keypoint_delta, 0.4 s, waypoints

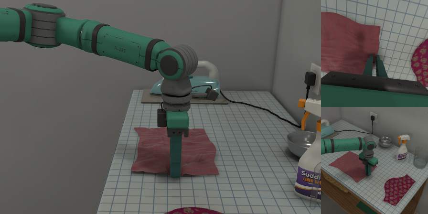R 40 453 819, 0 100 0, 3 0 -100, 11. Camera 466, 0 33 94, 100 -1 0

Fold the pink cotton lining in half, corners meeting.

R500503503499500494499500505
